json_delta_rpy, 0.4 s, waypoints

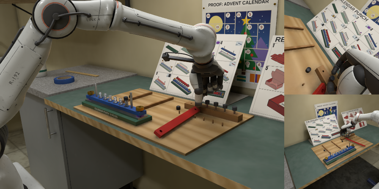R 754 -151 896, 6 3 -100, 88 48 7, 14, tips 24 42 154, 24 92 157, 9 62 105, -14 57 94, -30 55 84. Base. Camera -57 -750 1229, 63 72 -28, 74 -67 -5

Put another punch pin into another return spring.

{"arm": {"position": {"x": -0.8, "y": -1.2, "z": -0.1}, "grip": 0.04, "thumb": {"thumb_x": 0.0, "thumb_y": 6.0, "thumb_z": 0.0}, "index": {"index_x": 1.0, "index_y": -6.0, "index_z": -1.0}, "middle": {"middle_x": -0.2, "middle_y": 0.4, "middle_z": -0.3}, "ring": {"ring_x": -0.1, "ring_y": 0.1, "ring_z": -0.1}, "little": {"little_x": 0.3, "little_y": 0.1, "little_z": -0.3}}, "base": {"forward": -0.1, "left": 0.0, "turn_left": 0.0}}
